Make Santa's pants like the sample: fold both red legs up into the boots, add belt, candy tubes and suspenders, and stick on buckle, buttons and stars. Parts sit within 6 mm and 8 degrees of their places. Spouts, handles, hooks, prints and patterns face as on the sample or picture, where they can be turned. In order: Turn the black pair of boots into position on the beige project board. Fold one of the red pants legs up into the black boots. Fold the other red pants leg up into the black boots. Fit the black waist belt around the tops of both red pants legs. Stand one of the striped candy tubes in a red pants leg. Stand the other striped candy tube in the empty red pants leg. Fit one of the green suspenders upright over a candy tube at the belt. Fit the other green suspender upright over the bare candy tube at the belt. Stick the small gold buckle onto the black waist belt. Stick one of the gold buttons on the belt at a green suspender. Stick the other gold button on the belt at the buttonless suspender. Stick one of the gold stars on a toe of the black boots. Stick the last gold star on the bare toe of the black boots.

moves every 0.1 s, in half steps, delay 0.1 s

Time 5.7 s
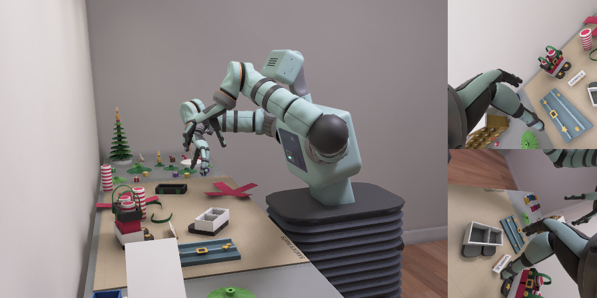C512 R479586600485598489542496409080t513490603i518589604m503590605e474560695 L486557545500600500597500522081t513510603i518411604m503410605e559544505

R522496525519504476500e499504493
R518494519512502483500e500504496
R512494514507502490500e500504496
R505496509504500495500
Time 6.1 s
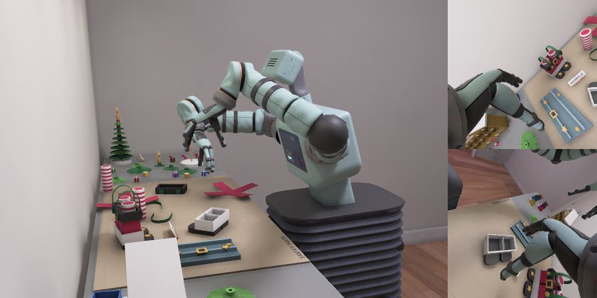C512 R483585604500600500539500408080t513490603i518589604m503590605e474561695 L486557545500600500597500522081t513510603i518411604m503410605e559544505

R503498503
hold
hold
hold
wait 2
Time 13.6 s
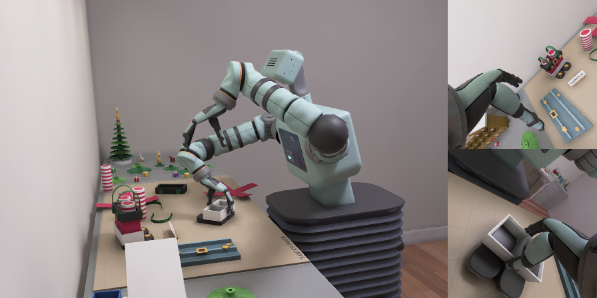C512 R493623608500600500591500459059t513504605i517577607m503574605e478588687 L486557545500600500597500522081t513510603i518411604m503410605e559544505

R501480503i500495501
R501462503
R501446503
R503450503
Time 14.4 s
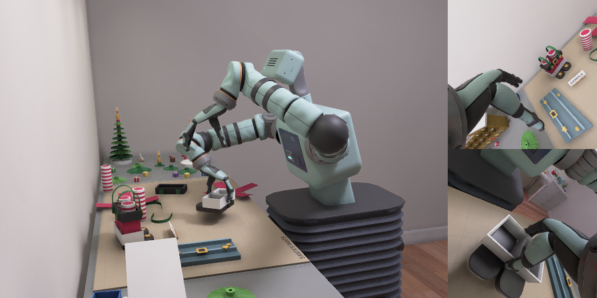C512 R493613608500600500591500459060t513504605i518578607m503574606e476581686 L486557545500600500597500522081t513510603i518411604m503410605e559544505

hold
R498496504500516500500
R497496503500532500500
R497498503500538500500
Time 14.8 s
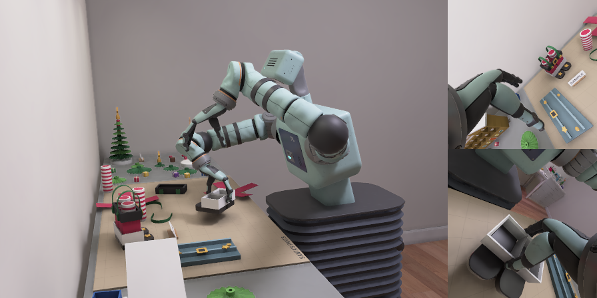C512 R492613608500600500586500448060t513504605i518578607m503574606e476582689 L486557545500600500597500522081t513510603i518411604m503410605e559544505

R497498503500538500500
R497498503500536500500
R497496503500536500500
R497496503498538499500
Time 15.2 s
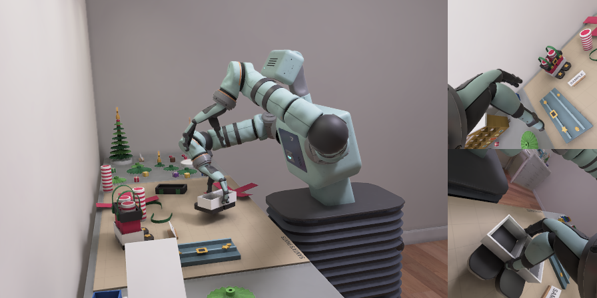C512 R491614608500600501568500426060t513504605i518578607m503574606e477583695 L486557545500600500597500522081t513510603i518411604m503410605e559544505

R497498503498538499500
R497498503500538500500
R497498503500538500500
R497498503500538500500
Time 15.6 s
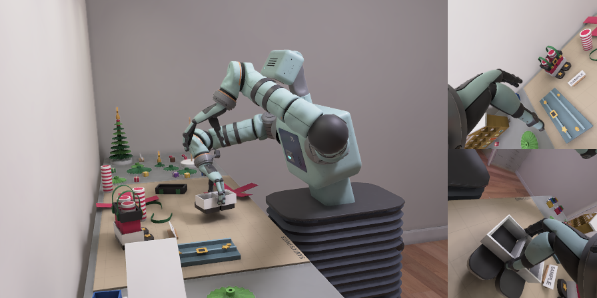C512 R490614609501600500540500408060t513504605i518578607m503574606e477582700 L486557545500600500597500522081t513510603i518411604m503410605e559544505

R497498503500538500500
R499496502500536500500
R498496504500536500500
R497498503500538500500
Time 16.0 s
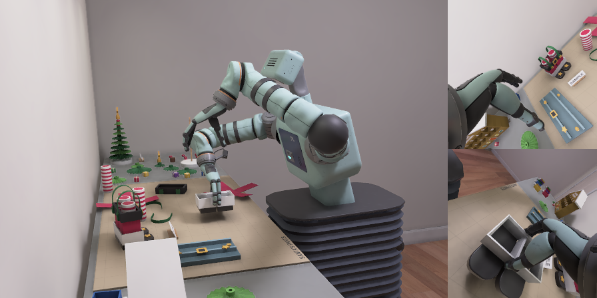C512 R489614609501600500516500401060t513504605i518578607m503574606e477581703 L486557545500600500597500522081t513510603i518411604m503410605e559544505

R497498503500538500500
R497498503500538500500e501502503
R497498501500538500500
R497498501500538500500
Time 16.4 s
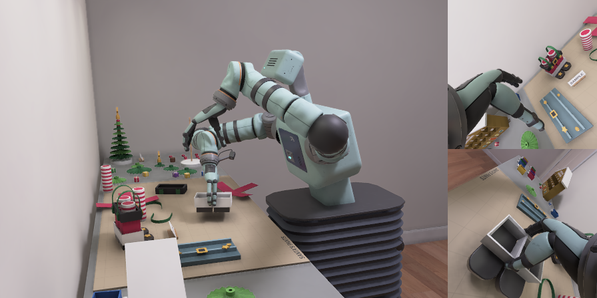C512 R488615609501600500487500401060t513504605i518578607m503574606e477580704 L486557545500600500597500522081t513510603i518411604m503410605e559544505

R497496503500538500500
R498498504500538500500
R497498503500536500500
R497496501500536500500
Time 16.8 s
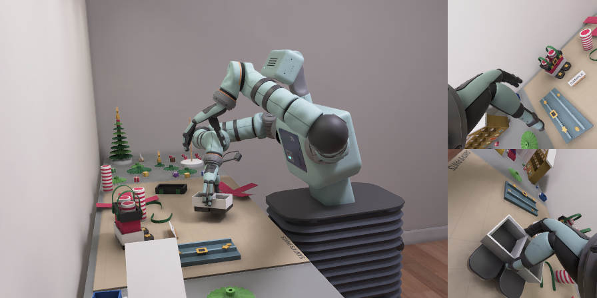C512 R486615609501600499456500410060t513504605i518578607m503574606e477578702 L486557545500600500597500522081t513510603i518411604m503410605e559544505

R497496501500538500500
R497498503500538500500t499519499i499493501m501490499
R497498503500538500500
R498498504501538498500
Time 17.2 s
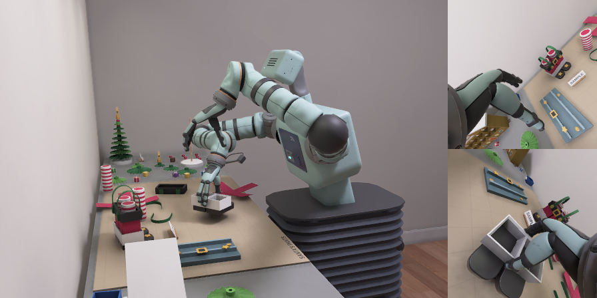C512 R485615609501600499435500424060t512504605i517578607m504574606e476576698 L486557545500600500597500522081t513510603i518411604m503410605e559544505

R499496502501538498500
R497496501500538500500
R497498503500538500500
R497498503500538500500
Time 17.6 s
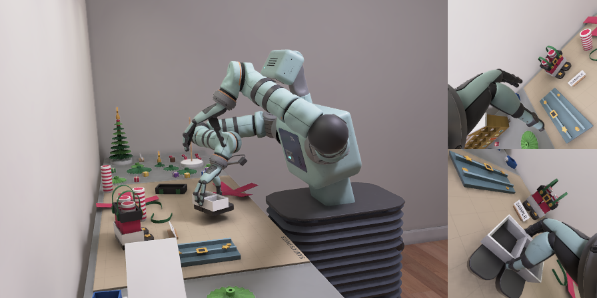C512 R484616609502600499414501449060t512504605i517578607m504574606e475572692 L486557545500600500597500522081t513510603i518411604m503410605e559544505

R497498503500538500500
R497498501500536500500
R499502502500534500500
R501514503500524500500
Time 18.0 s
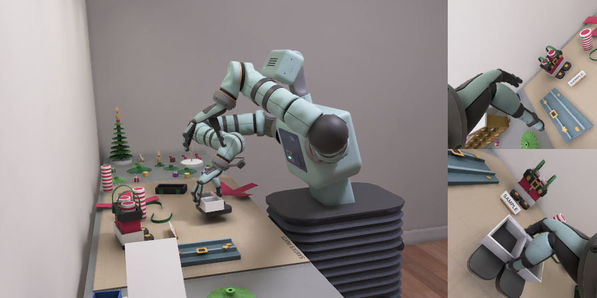C512 R483617609501600498404501473060t512504605i517578607m504574606e474567685 L486557545500600500597500522081t513510603i518411604m503410605e559544505

R499528502500514500500
R501530503
R501522503
R503510503500500500500
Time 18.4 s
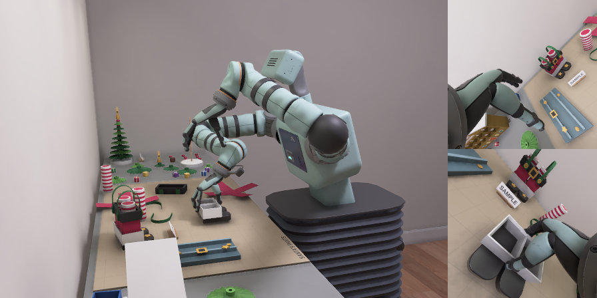C512 R483623609501600498403501477060t512504605i517578607m504574606e475570683 L486557545500600500597500522081t513510603i518411604m503410605e559544505

hold
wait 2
R502500501t501514500i500495501m500492499
Rt500505500i500498500m500497500
Rt500499500i500501500m500501500
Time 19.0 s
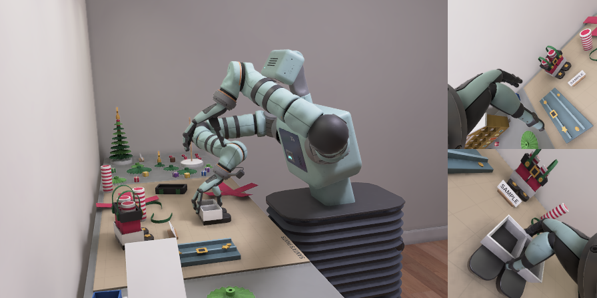C512 R483623609501600499403501477062t512501605i517578607m503574606e475570683 L486557545500600500597500522081t513510603i518411604m503410605e559544505

R501500503t500499500i500501500m500502500
Rt500500501m500503500
Rt500499501i500501500m500503500
Rt500497500m500504500
hold
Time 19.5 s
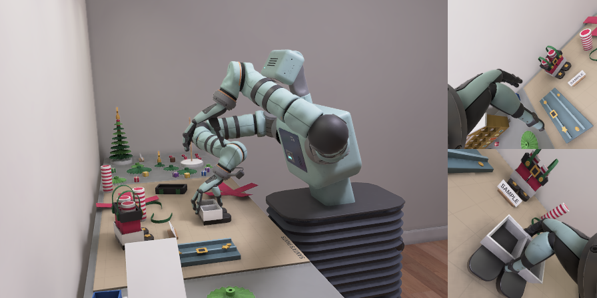C512 R483623609501600499403501477067t512499605i517580607m503577606e475570683 L486557545500600500597500522081t513510603i518411604m503410605e559544505

Rt500498500
Rt500499500
R502490501
R502452501t500502500e497474501
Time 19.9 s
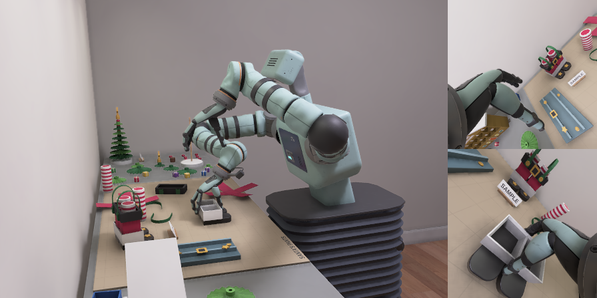C512 R483623609501600499403501477071t512496605i517580607m503579606e475570683 L486557545500600500597500522081t513510603i518411604m503410605e559544505

R501420503e497450501
R501440503t501498500i500504499m500506500
R504476502t501497500i500506499
Rt501497500i500507498
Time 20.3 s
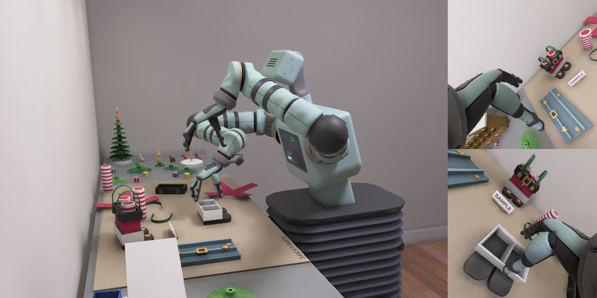C512 R483612609501600499403501477075t512495605i517583606m503583606e474562683 L486557545500600500597500522081t513510603i518411604m503410605e559544505

R501498503t500498500i500504499
hold
Ri500499500
hold
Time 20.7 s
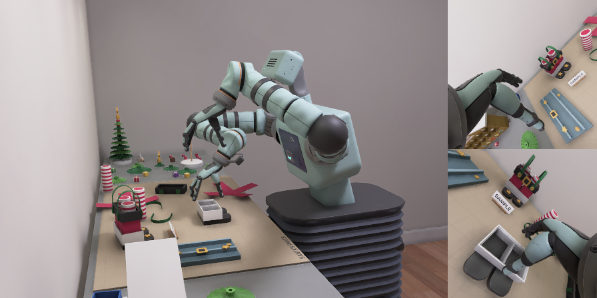C512 R483612609501600499403501477079t513494604i517585605m503585606e474562683 L486557545500600500597500522081t513510603i518411604m503410605e559544505

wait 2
Rt500499500i500501500m500495499
Rt500498499i498502499m500475494
Rt500497499i496503499m501457477
Rt500497499i496503499m502460463
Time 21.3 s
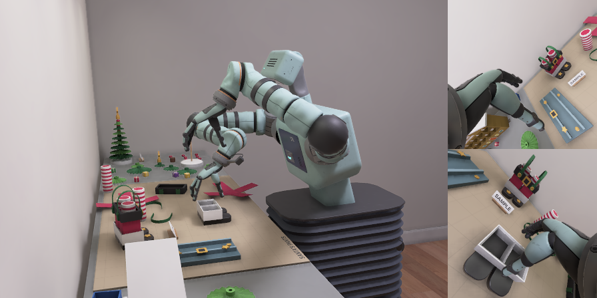C512 R483612609501600499403501477072t512493604i516586605m503570603e474562683 L486557545500600500597500522081t513510603i518411604m503410605e559544505

Rt500497499m502476467
hold
hold
Rm500499495
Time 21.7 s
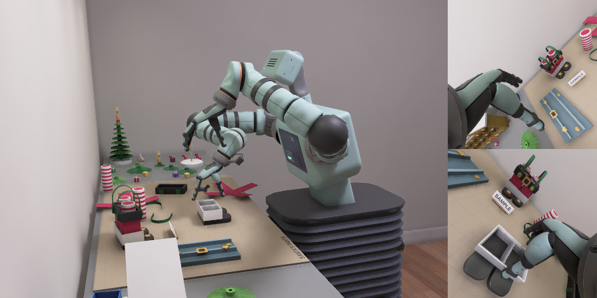C512 R483612609501600499403501477060t512490603i513588604m505537567e474562683 L486557545500600500597500522081t513510603i518411604m503410605e559544505

hold
hold
hold
hold
hold
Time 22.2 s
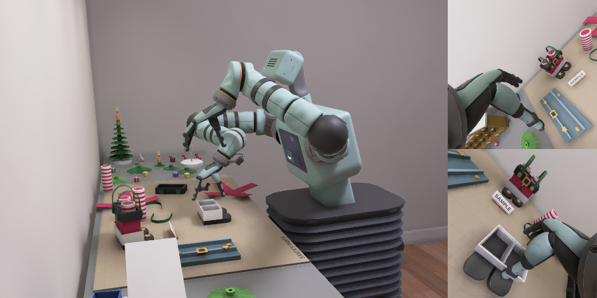C512 R483612609501600499403501477060t512489603i513588604m505536563e474562683 L486557545500600500597500522081t513510603i518411604m503410605e559544505

R473500532498498504500t500509500i499495501
R443504561499498508500t500513497i499490497
R433506574498498510500t500516490i500488493
R433506574498496510500t500513487i500490489
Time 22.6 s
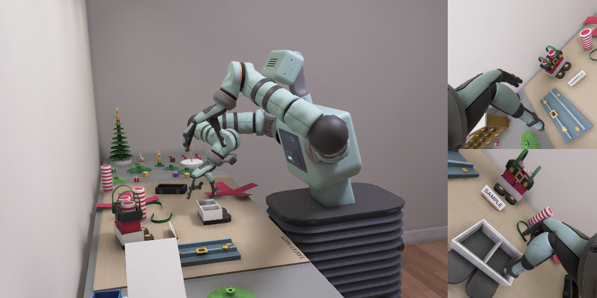C512 R471614622496600497403495475038t513505598i513575601m505536563e474566698 L486557545500600500597500522081t513510603i518411604m503410605e559544505

R434504572498496510500t501511490i501491488
R435506570497498512500t501506495i501490492
R435506570497498512500i500497496
R435506570498496510500t500500499i500498499
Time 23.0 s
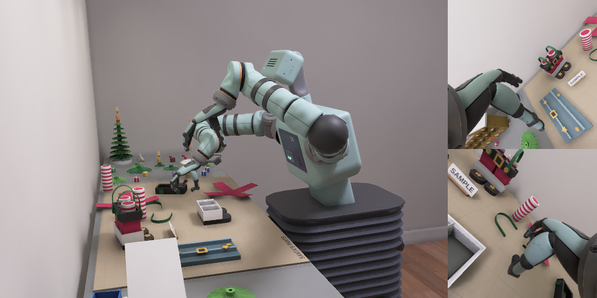C512 R456615637488599495405487473026t513512591i513566591m505536563e480570718 L486557545500600500597500522081t513510603i518411604m503410605e559544505

R435506570498496510500t500503499
R435506570498498510500t500506499i500495499m500500499
R434504572497498512500t500502500i500498500
R435504570497498512500t500504500i501495499
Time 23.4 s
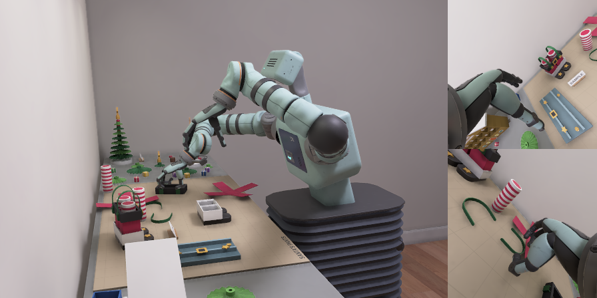C512 R443617650482598493406481471021t513516590i513564591m505536562e488570734 L486557545500600500597500522081t513510603i518411604m503410605e559544505

R435506570498496510500t501510498i502489497m500500498
R439506565498496510500t500499500i500499500m500501500
R463502541i499504501
Rm500500501
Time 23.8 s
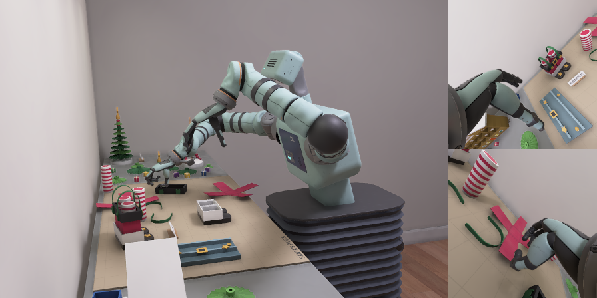C512 R431619663476597492408475469020t513517590i514562591m505537562e494569741 L486557546500600500597500522081t513510603i518411604m503410605e559544505

hold
hold
hold
R502496501
hold
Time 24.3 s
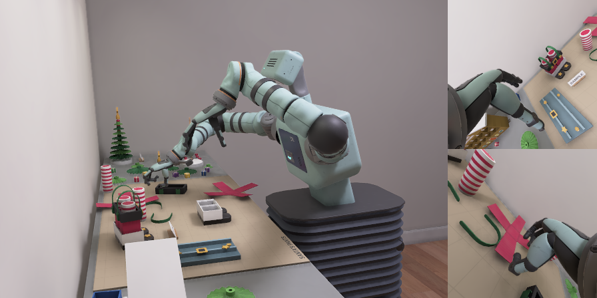C512 R431618663476597492408475469022t513515590i513564591m505536562e494569741 L486557545500600500597500522081t513510603i518411604m503410605e559544505

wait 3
R503498499
R502498496
hold
R502496501
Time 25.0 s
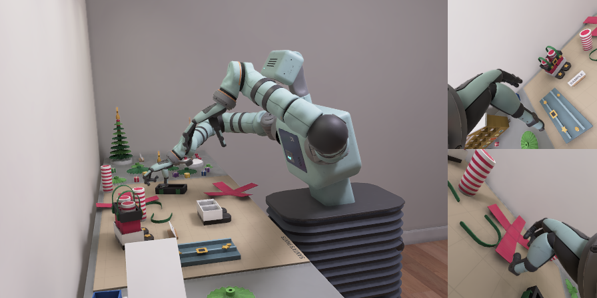C512 R431618663476597492408475469022t513515590i513564591m505536562e494570741 L486557545500600500597500522081t513510603i518411604m503410605e559544505

hold
hold
R502518501496500509500
R500538500495500517500e504536500
R499544497494500519500e505544498
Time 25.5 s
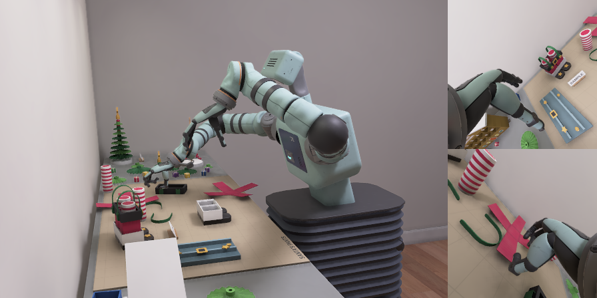C512 R430624662468594489411466470022t513515590i513564591m505536562e494573741 L486557545500600500597500522081t513510603i518411604m503410605e559544505

R496540498494500519500e506546496
R491530496494500513500
R485516494496500509500
R480502491
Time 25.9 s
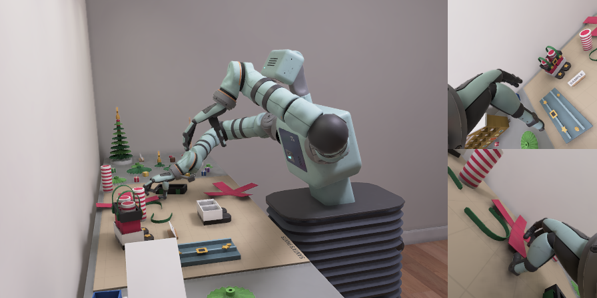C512 R428630661460591486414458471023t513515590i513564591m505536562e495581740 L486557545500600500597500522081t513510603i518411604m503410605e559544505

R477490492
R481478494499500502500
R489470495498500504500
R496476498
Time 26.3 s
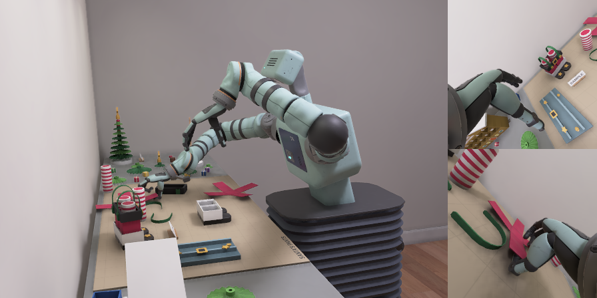C512 R423626660459590486415457471023t513515590i513564591m505536562e494580739 L486557545500600500597500522081t513510603i518411604m503410605e559544505

R502488501
hold
hold
R500492500499500502500t500502500i500497500
R498488499498500504500t501505500i501495500
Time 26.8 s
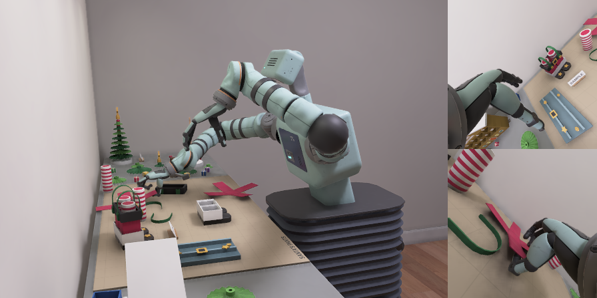C512 R423625660458590486415456471023t513515590i513564591m505536562e494580739 L486557545500600500597500522081t513510603i518411604m503410605e559544505

R498486499498500506500
R498484499499500506500i501495500
R498484499499500506500t500502500i500495500
R498484499498500506500t500502500
